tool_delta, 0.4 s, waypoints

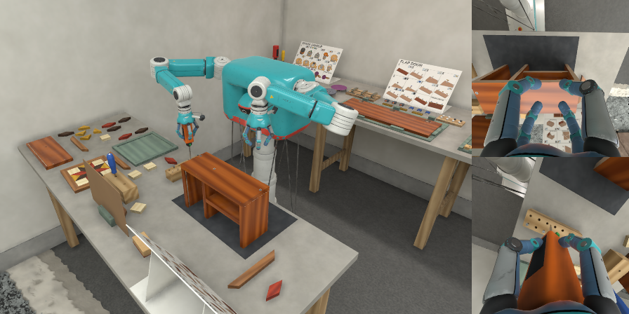R -243 756 1433, 2 100 1, -91 2 -41, 35, tips 0 -24 122, 25 0 122, 0 24 122, -23 0 122. L 73 617 1101, -1 100 -1, 100 1 -2, 42, tips 0 27 123, 27 0 123, 0 -28 123, -28 0 123. Base. Camera 967, -1 52 85, 100 2 0

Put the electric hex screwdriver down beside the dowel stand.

R496496506500500500485t500534476i455500462m500455461r543500463 L500500500500500500499t500500499i500500500m500499500r500500500 B500500500
